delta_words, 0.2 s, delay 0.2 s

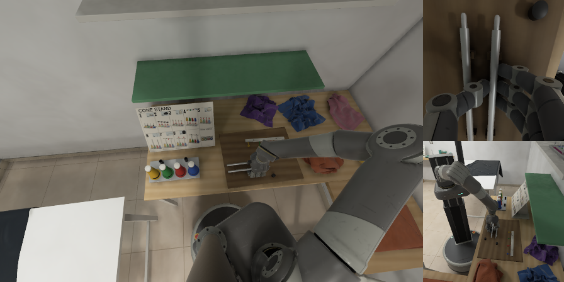R 251 942 276, 0 100 0, 12 0 -99, 6, tips 0 -16 175, 30 14 178, 0 13 178, -30 13 178. Base. Head 59 64. Camera 976, 0 90 44, 100 0 0

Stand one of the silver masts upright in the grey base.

R left 3 up 18 away 1 cw 1 close 6t500513495i500494498m500492497r500492497 B500500500 E499500
